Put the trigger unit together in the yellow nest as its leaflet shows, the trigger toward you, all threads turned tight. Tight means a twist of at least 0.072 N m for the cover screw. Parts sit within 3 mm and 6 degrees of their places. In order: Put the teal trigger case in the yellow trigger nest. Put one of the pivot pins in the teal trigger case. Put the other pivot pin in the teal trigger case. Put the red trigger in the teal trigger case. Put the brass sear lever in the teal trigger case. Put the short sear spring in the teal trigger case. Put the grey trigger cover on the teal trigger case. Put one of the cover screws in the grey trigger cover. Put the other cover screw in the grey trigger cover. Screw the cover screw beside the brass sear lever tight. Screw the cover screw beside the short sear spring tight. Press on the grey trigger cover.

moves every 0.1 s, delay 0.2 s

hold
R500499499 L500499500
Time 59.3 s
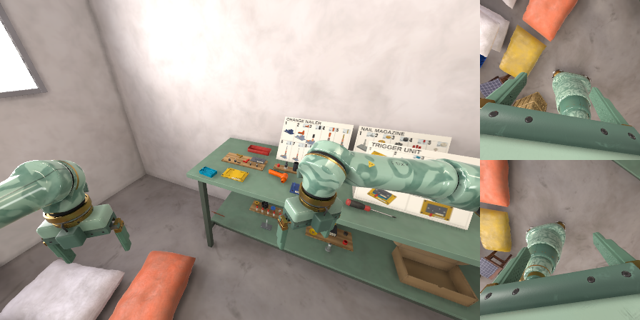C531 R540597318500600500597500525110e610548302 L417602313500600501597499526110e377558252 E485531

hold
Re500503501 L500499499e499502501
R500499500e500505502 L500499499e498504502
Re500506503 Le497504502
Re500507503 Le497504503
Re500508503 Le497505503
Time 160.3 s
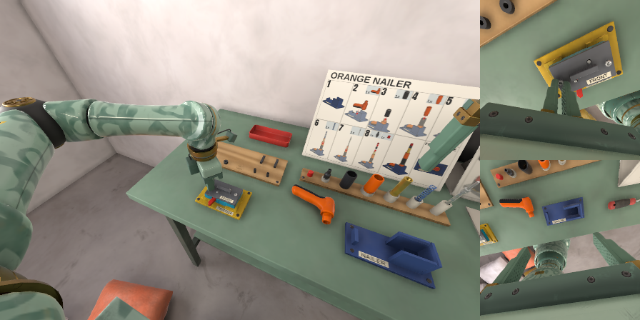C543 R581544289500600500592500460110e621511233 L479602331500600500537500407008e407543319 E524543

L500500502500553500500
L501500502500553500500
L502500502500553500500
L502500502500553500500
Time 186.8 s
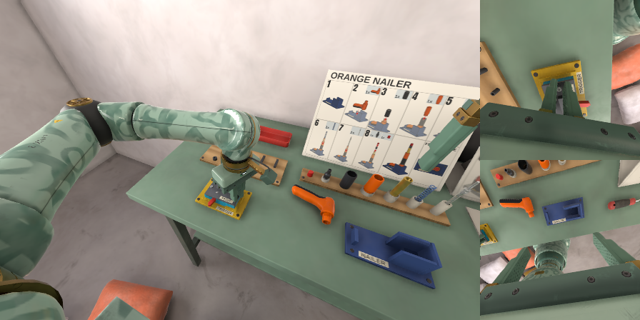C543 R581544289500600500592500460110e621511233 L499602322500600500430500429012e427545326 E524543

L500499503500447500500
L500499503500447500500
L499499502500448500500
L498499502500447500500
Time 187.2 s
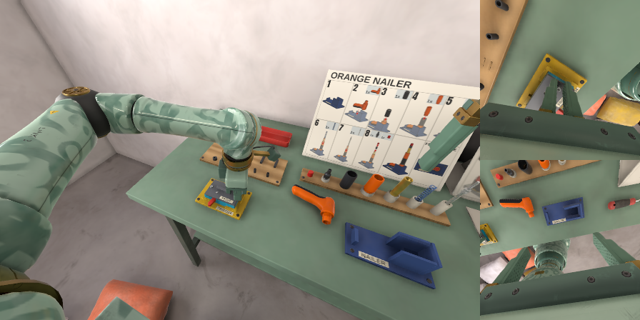C543 R581544289500600500592500460110e621511233 L500602323500600500505500400012e427540327 E524543

L498499502500447500500
L498499501500451500500
L498499500500470500500
hold
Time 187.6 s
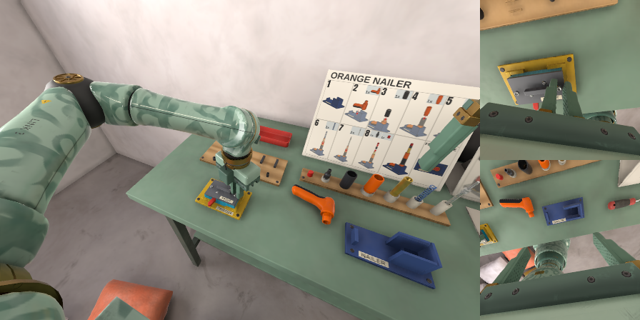C543 R581544289500600500592500460110e621511233 L499602324500600500576500435012e428534327 E524543

L500500500500499500500
hold
L500500499500502500496
L500499499500512500500
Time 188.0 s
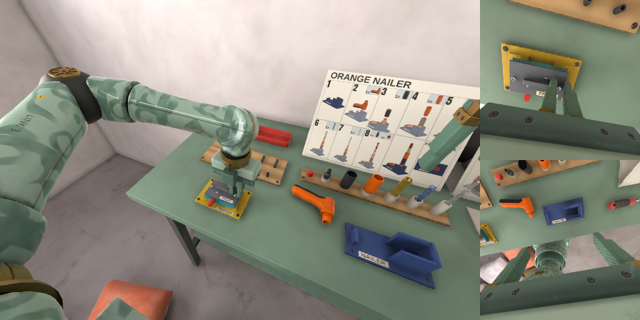C543 R581544289500600500592500460110e621511233 L499602324500600500591500458012e428532326 E524543

L501499499500524500500
L501500498500538500497
L501499498500548500500
L501499497500552500500
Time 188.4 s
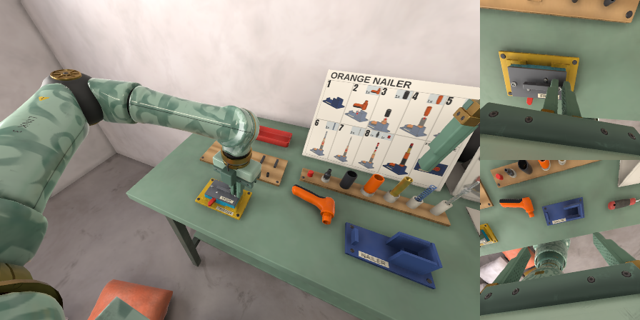C543 R581544289500600500592500460110e621511233 L499602324500600500581500442008e428533326 E524543

L501500497500553500500
L500500497500553500500
L500500497499553500500
L499500497499552500500
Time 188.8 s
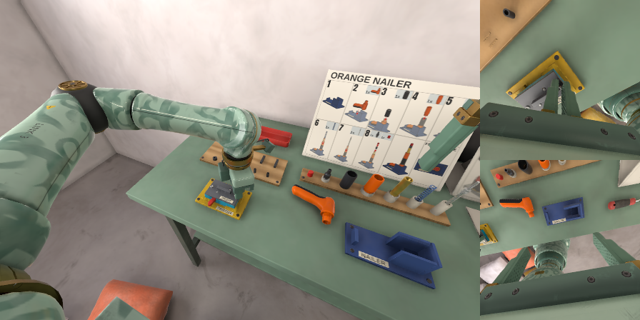C543 R581544289500600500592500460110e621511233 L500602323500600500517500401008e428538327 E524543

L499500497500553499500
L498500497500553499500
L497500497500553500500e498516498
L497500498500553500500
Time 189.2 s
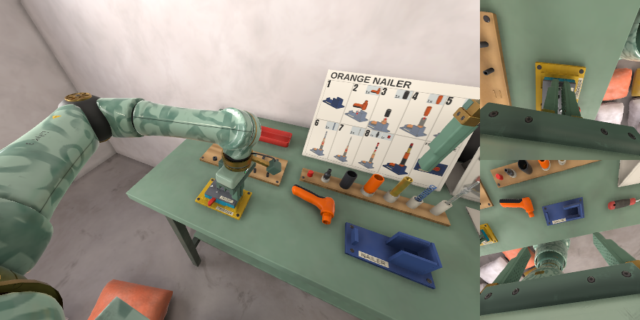C543 R581544289500600500592500460110e621511233 L500602322500600500440500420008e427544326 E524543

L497500499500553500500
L497500499500553500500
L498500499499549500500
L499500500499530500500
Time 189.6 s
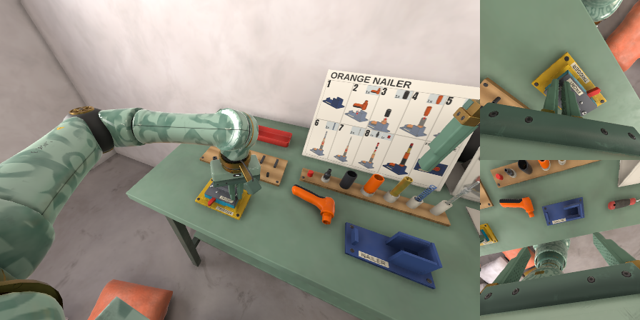C543 R581544289500600500592500460110e621511233 L498602321501600500401501490008e426550325 E524543

L500500500500510500500
hold
hold
L500500499500488500504
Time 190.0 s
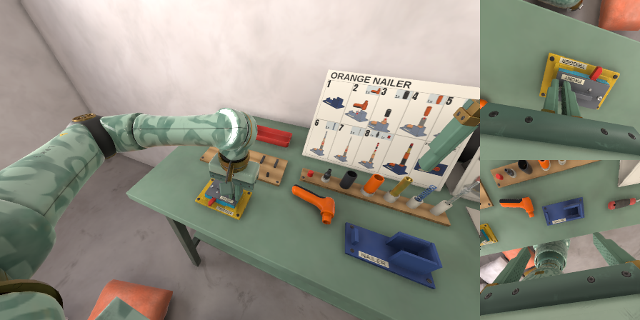C543 R581544289500600500592500460110e621511233 L498602322500600500407500537008e425553325 E524543

L501500499500474500500
L502500499500462500500
L502499500501452500500
L502499500501447500500
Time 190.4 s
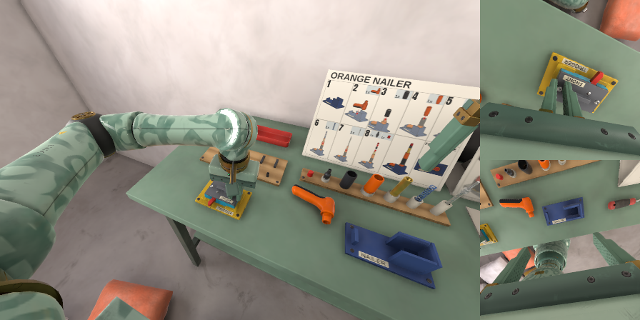C543 R581544289500600500592500460110e621511233 L498602321500600500402500518012e425552325 E524543

L503499500500447500500
L502499501500447500500e503491501
L502499502500447500500
L501499502500448500500
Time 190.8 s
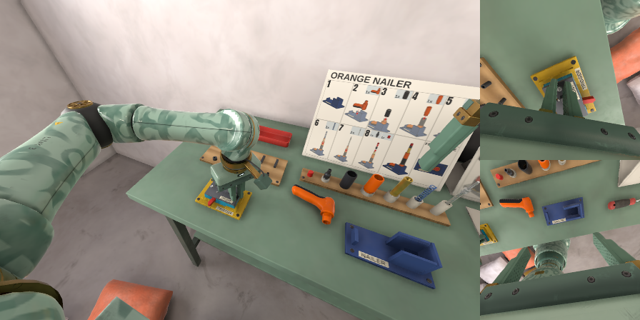C543 R581544289500600500592500460110e621511233 L499602322500600500417501444012e426546326 E524543

L500499502500448500500
L500499503500447500500
L500499503500447500500
L499499502500447500500
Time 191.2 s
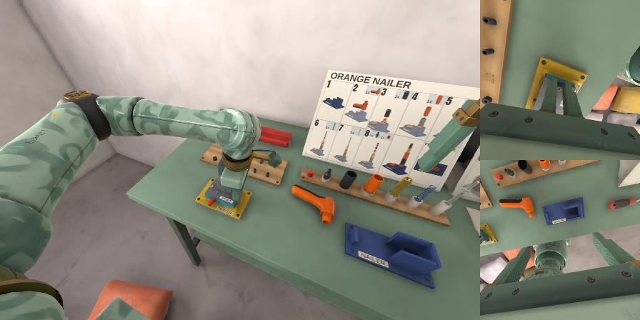C543 R581544289500600500592500460110e621511233 L500602323500600500484500401012e427541327 E524543

L498499501500447501500
L498499501500447501500
L498499502500451500500
L499499501500470500500
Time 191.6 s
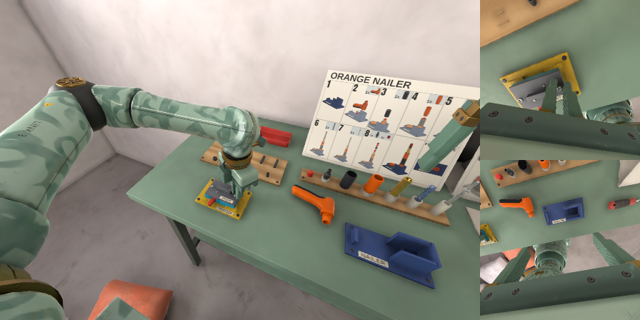C543 R581544289500600500592500460110e621511233 L500602324500600500561500421012e428536327 E524543

hold
hold
hold
L500500499500512500496
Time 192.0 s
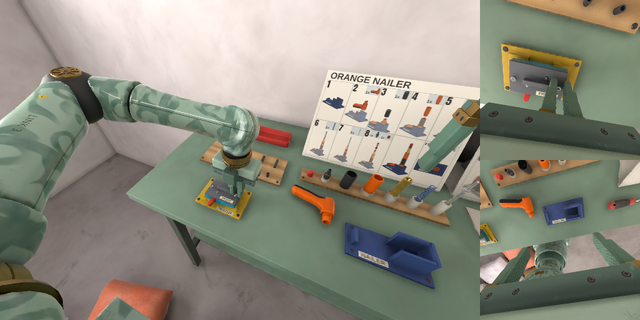C543 R581544289500600500592500460110e621511233 L499602325500600500591500458012e428532326 E524543

L500500499500525499500
L501500498500538499497
L502500497500548500500
L502500497500552500500
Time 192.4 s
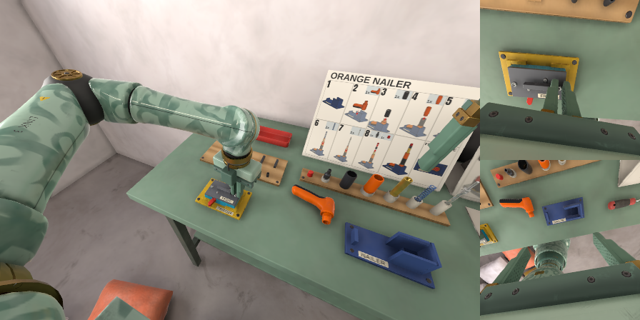C543 R581544289500600500592500460110e621511233 L499602324500600500581500441008e428534327 E524543

L501500497500553500500
L500500496500553500500
L499500496500553500500
L499500497499553500500
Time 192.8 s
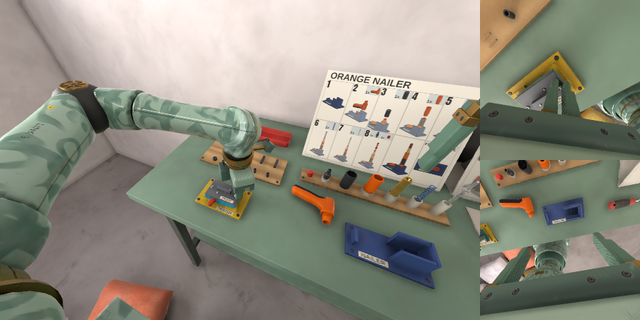C543 R581544289500600500592500460110e621511233 L500602323500600500517500401008e428538327 E524543

L498500497499553500500
L498500497500552499500
L498501497500553499500e497517498
L497501498500553500500
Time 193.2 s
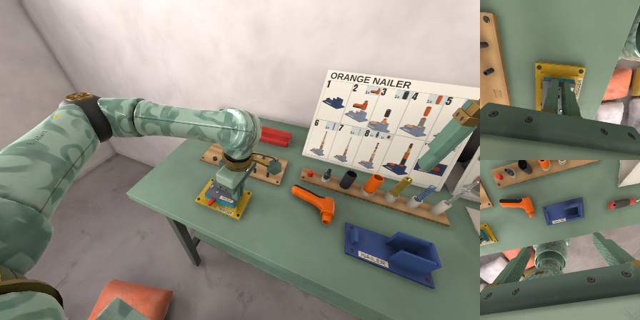C543 R581544289500600500592500460110e621511233 L500602322500600500440500420008e427544326 E524543

L497501499500553500500
L497501499499553500500
L497501499499550500500
L498501500500531500500
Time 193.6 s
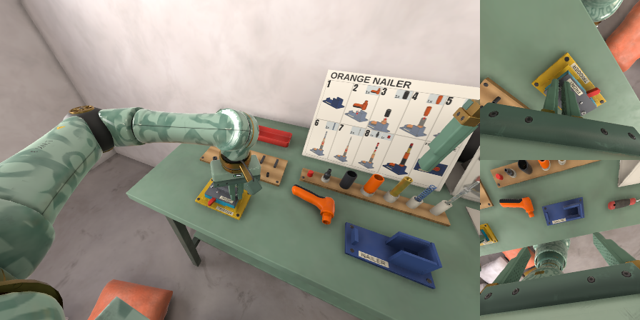C543 R581544289500600500592500460110e621511233 L499602321501600500401501489008e426550326 E524543

hold
hold
hold
L500501499500488500504
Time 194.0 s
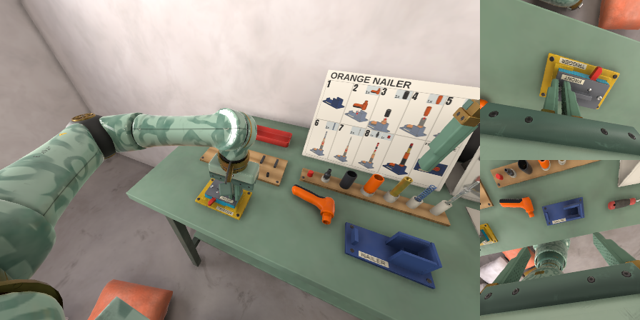C543 R581544289500600500592500460110e621511233 L498602322501600500407500537008e425553325 E524543

L501501499500474500500
L502500499500461500500
L502499500500452500500
L503499500500448500500
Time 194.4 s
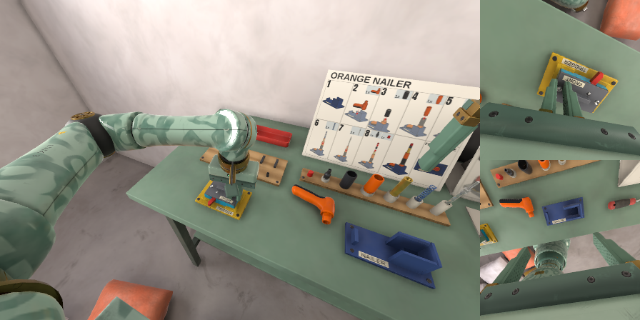C543 R581544289500600500592500460110e621511233 L498602321501600500402501518012e425552325 E524543

L503499501500447500500e503490502
L502499501500447500500
L502499501500447500500
L501499502500447501500
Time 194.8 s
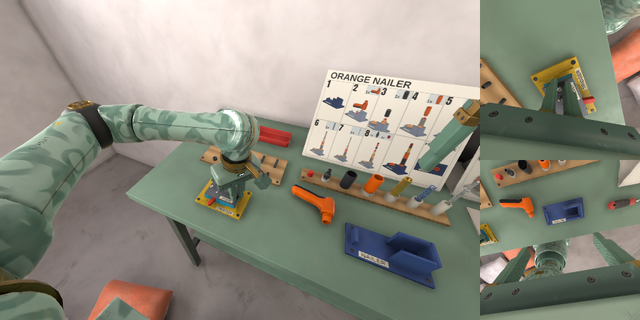C543 R581544289500600500592500460110e621511233 L499602322501600500417501444012e426546326 E524543

L500499502500447501500
L500499503501448500500
L500499503501448500500
L499499502500447500500
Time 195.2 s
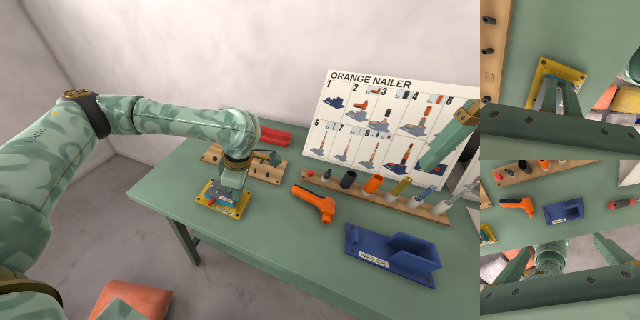C543 R581544289500600500592500460110e621511233 L500602323500600500484500401012e427541327 E524543

L499499502500447500500
L498499502500447500500
L498499501500451500500e498493499
L498500500500470500500
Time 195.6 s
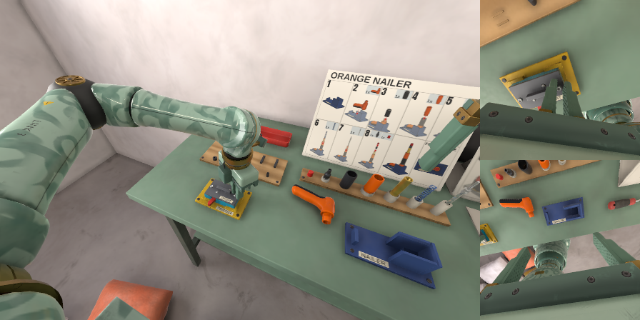C543 R581544289500600500592500460110e621511233 L500602324500600500561500421012e428535327 E524543

L499500500500490500500
hold
hold
L500499499500512500496
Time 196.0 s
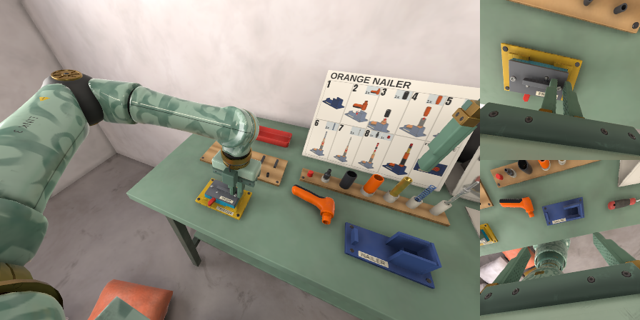C543 R581544289500600500592500460110e621511233 L499602325500600500591500458012e428533327 E524543

L501499498500526500500
L502500498500538499500
L502500497500548499497
L501500497500552500500
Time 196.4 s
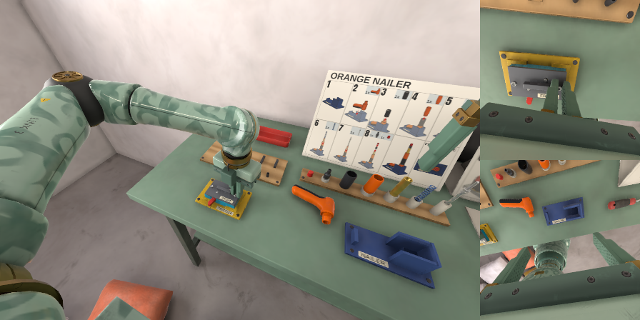C543 R581544289500600500592500460110e621511233 L499602324500600500581500441008e428534327 E524543

L501500497500553500500
L500500497500553500500
L499500496500553500500
L499500496499553500500
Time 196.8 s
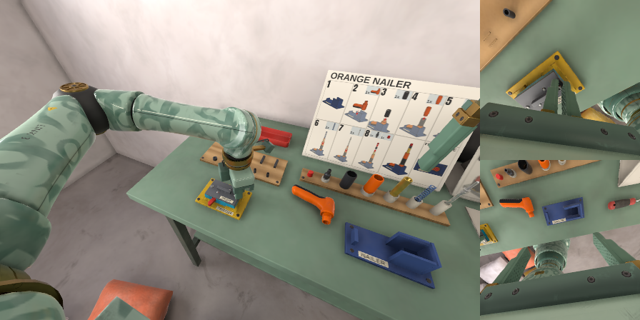C543 R581544289500600500592500460110e621511233 L500602323500600500517500401008e428539327 E524543

L499500497499553500500
L498500497500553500500
L497500498500553500500
L497500498500553500500
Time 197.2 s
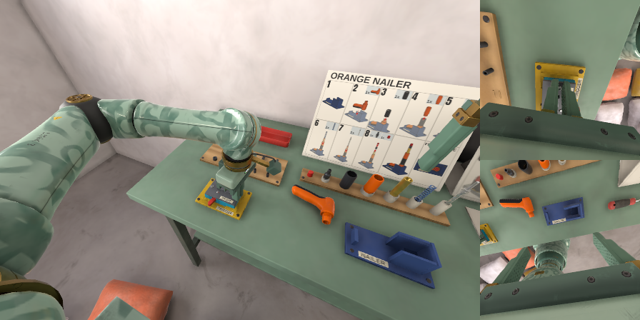C543 R581544289500600500592500460110e621511233 L500602322500600500440500420008e427544326 E524543

L497500499500553500500
L497500499499553500500
L497500499499549500500
L499500499500530500500
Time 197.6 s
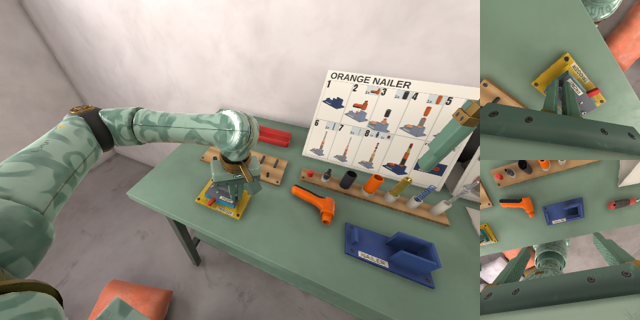C543 R581544289500600500592500460110e621511233 L499602322500600501401500489008e426550326 E524543

L500500499500510500500
hold
hold
L500500499500488500504
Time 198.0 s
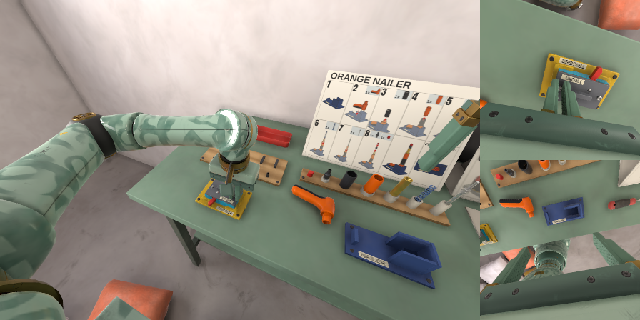C543 R581544289500600500592500460110e621511233 L498602322500600500407500536008e425552325 E524543

L501500499500475500500e500499501
L502500500500462499500
L503500500500452500500
L502499500500448500500
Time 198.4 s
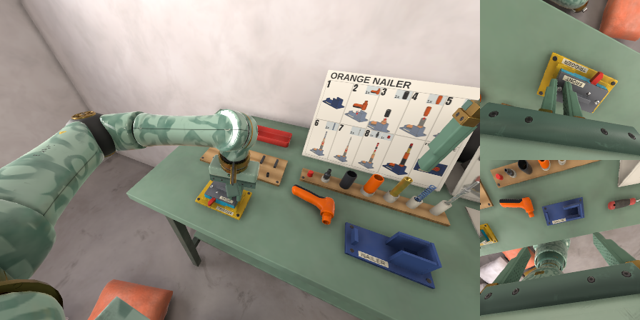C543 R581544289500600500592500460110e621511233 L498602321500600500402500518012e426552325 E524543

L502498501501447500500
L502499502501448500500
L502499502500447500500
L501499502500447500500
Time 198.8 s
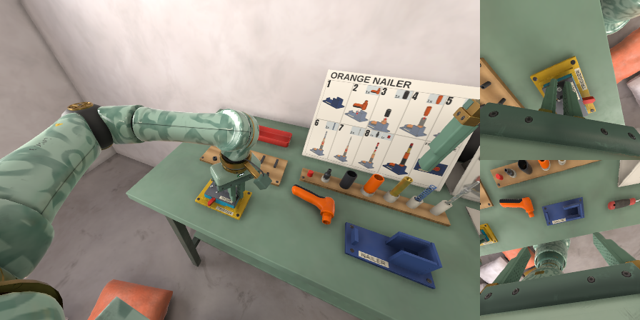C543 R581544289500600500592500460110e621511233 L499602322500600500417501444012e426546326 E524543

L501499502500447500500
L500499502500447500500
L500499502500447500500
L499499502500447500500
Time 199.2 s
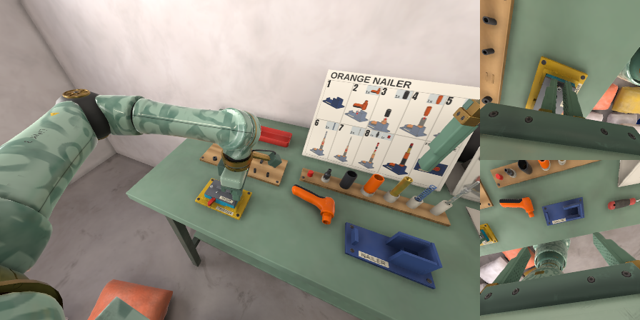C543 R581544289500600500592500460110e621511233 L500602323500600500484500401012e427541327 E524543

L498499502500448500500
L498499502500447500500
L498499501500451500500
L499499500500470500500
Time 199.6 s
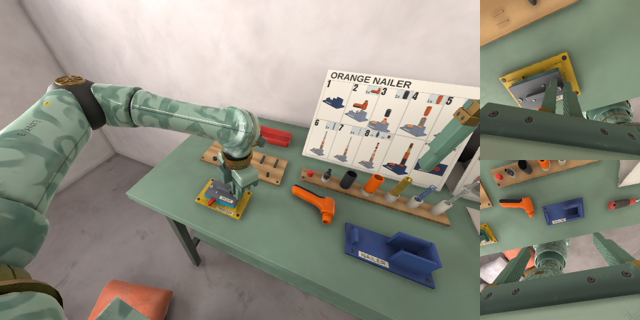C543 R581544289500600500592500460110e621511233 L500602324500600500561500421012e428535327 E524543

L499499500
L499500500500499500500
hold
L500500499500502500495
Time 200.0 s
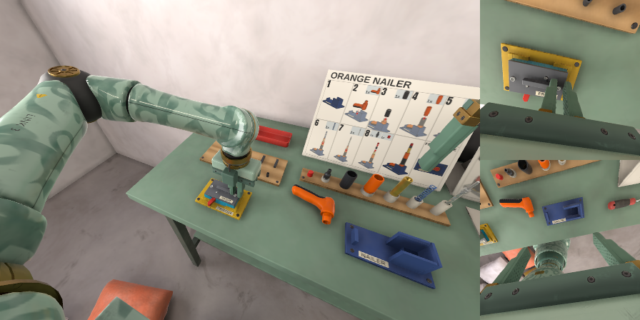C543 R581544289500600500592500460110e621511233 L499602324500600500591500458012e428532326 E524543

L501499499500512500500
L501499499500524500500e500509501
L502499498500538500500
L502500497500548500497
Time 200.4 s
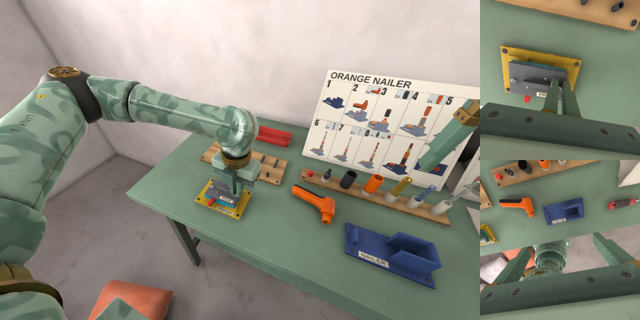C543 R581544289500600500592500460110e621511233 L499602324500600500587500451008e428532326 E524543

L501500497500552500500
L500499497500553500500
L500500497499553500500
L500500496499553500500
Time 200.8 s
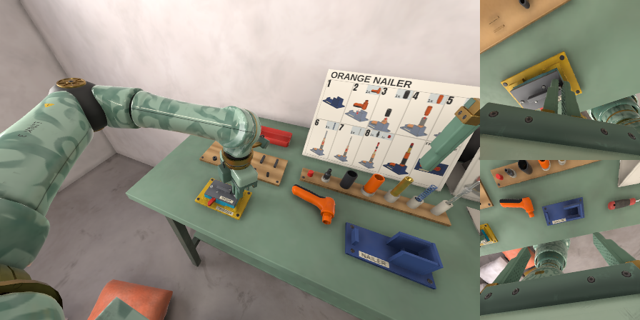C543 R581543289500600500592500460110e621511233 L500601323500600500537500407008e428537327 E524543

L499500496500553500500
L499500497500553499500
L498500497499553500500
L497500498500553500500
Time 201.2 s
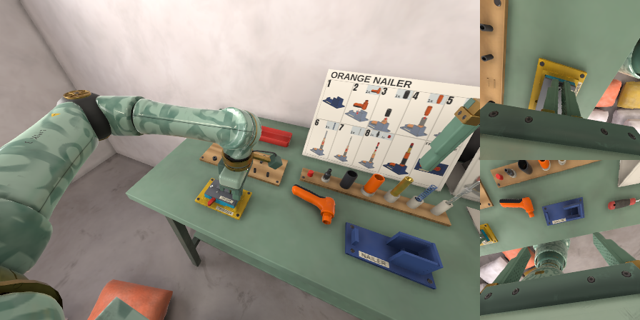C543 R581543289500600500592500460110e621511233 L500601322500600500457500410008e427542326 E524543

L498500498500552500500
L497500498500552500500
L497500499499553500500
L497500500499549500500
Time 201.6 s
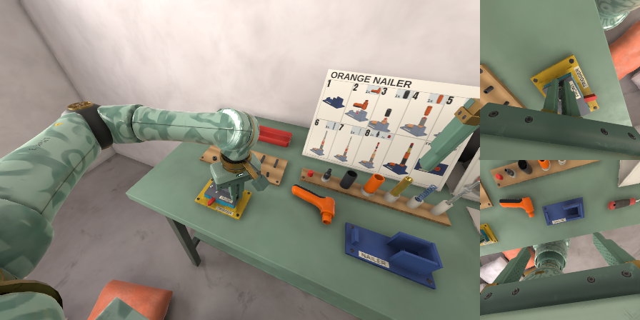C543 R581543289500600500592500460110e621511233 L499601321500600500405500469008e426548326 E524543

L498500500500530499500
hold
L500500499500501500500
hold
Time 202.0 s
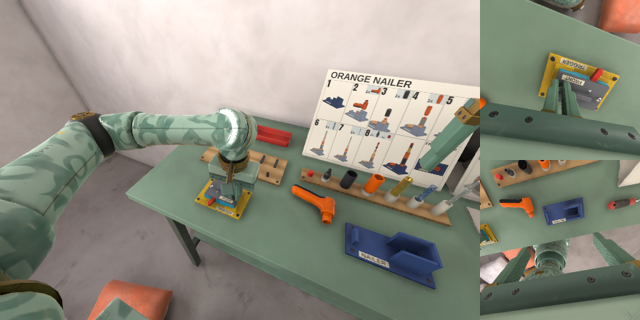C543 R581543289500600500592500460110e621511233 L498601321501600500406501535008e425552325 E524543

L500500499500498500504
L500500499500488500500
L501500500500476500500
L502499500500463500500e502495500
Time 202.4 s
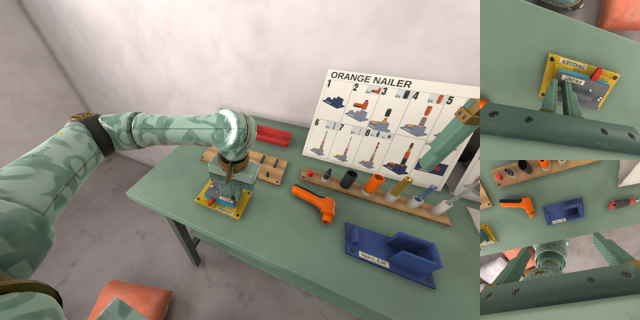C543 R581543289500600500592500460110e621511233 L498602321501600500406500533012e425552325 E524543

L503499499500452500500
L503499500500448500500
L502499501500447501500
L502499501500447501500
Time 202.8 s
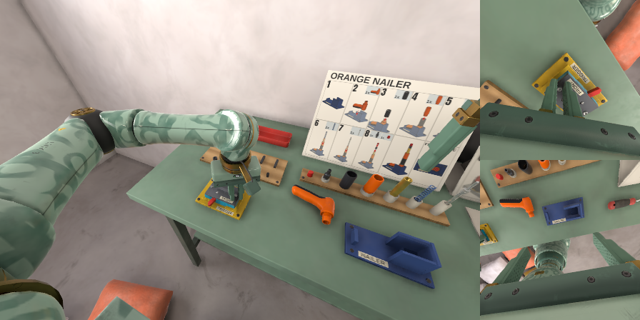C543 R581544289500600500592500460110e621511233 L499602321501600500404501472012e426550326 E524543

L502499502501447500500
L501499502501447500500
L500499502500447500500
L500499503500447500500
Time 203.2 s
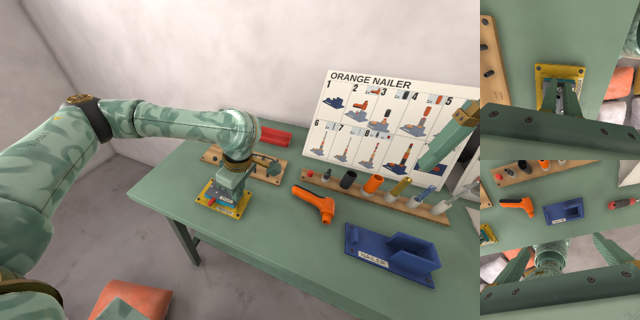C543 R581544289500600500592500460110e621511233 L500602322500600500455501411012e427544326 E524543

L500499503500447500500
L499499502500448500500
L498499502500448500500
L498499501500447500500
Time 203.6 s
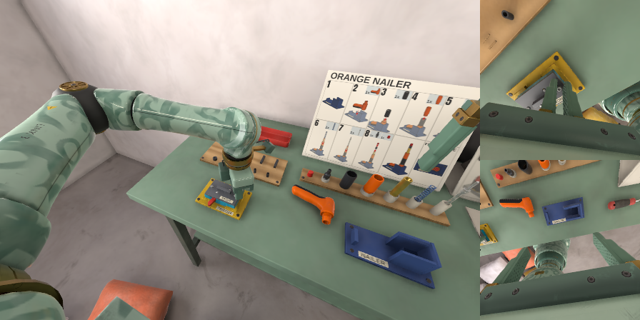C543 R581544289500600500592500460110e621511233 L500602324500600500534500406012e428538327 E524543

L498500501500451500500
L498500501500469500500
L499499500
L500499499500499500500
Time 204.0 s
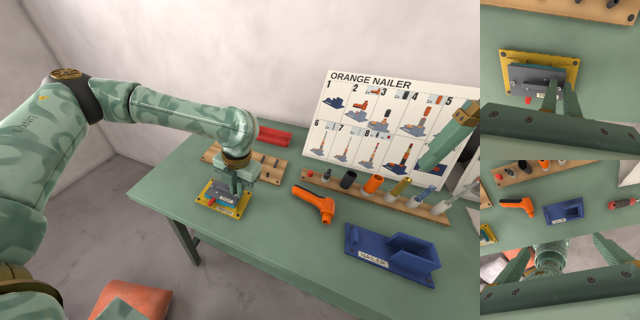C543 R581544289500600500592500460110e621511233 L499602325500600500589500454012e428533326 E524543

hold
L500499499500502500496
L500499499500512500500
L501500499500524500500
L502500498500538500497
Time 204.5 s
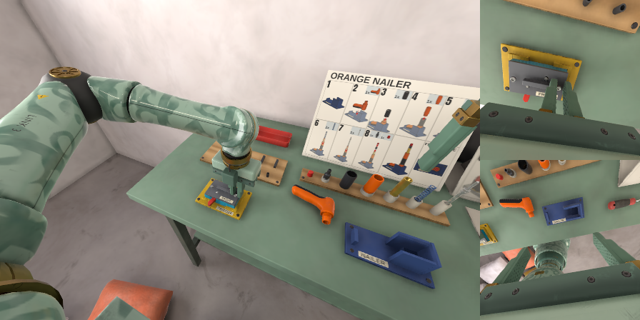C543 R581544289500600500592500460110e621511233 L499602325500600500590500457010e428532326 E524543

L502500498500548500500e500515501
L501500497500552500500
L501500497500553500500
L500500497500553500500
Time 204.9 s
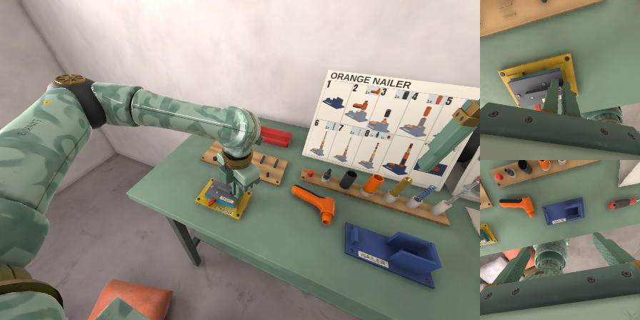C543 R581544289500600500592500460110e621511233 L500602324500600500555500416008e428536327 E524543

L499500496500553500500
L499500496499553500500
L499500497499552500500
L498500497500553499500
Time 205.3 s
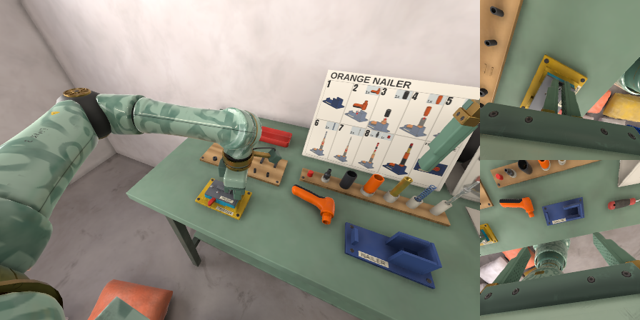C543 R581544289500600500592500460110e621511233 L500602323500600501476501403008e427542327 E524543

L497500498500553499500
L497500498500553500500
L497500498500553500500
L497500499500553500500
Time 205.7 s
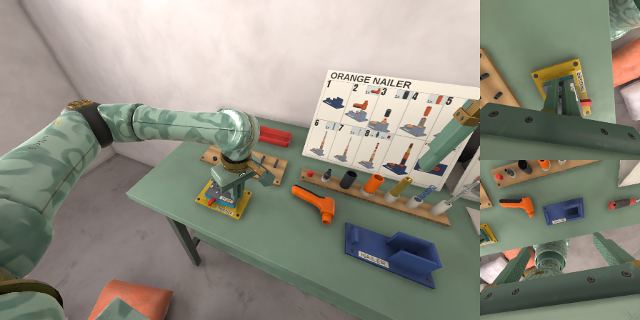C543 R581544289500600500592500460110e621511233 L499602322501600500413501451008e426547326 E524543

L497500500500549500500
L498500500499530500500
hold
L500500499500501500500
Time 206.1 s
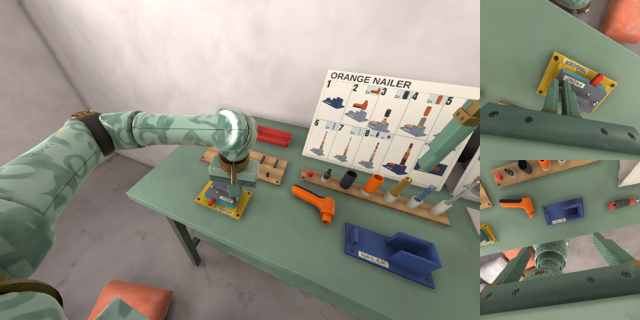C543 R581544289500600500592500460110e621511233 L498602321501600500404501528008e425552325 E524543

hold
L500500499500498500504
L501500499500488500500
L501500499500476500500
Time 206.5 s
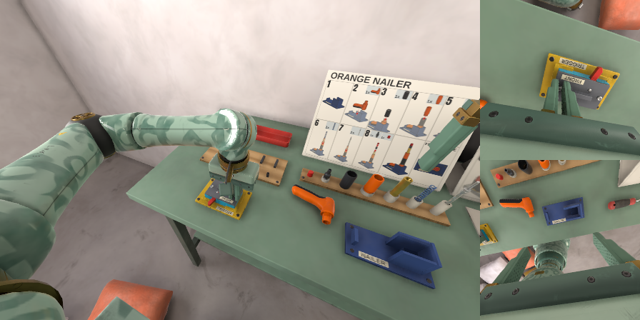C543 R581544289500600500592500460110e621511233 L498602321501600500407501536008e425552325 E524543

L502500500500462500500e502495501
L502499500501452500500
L502499500501448500500
L503499501500447500500
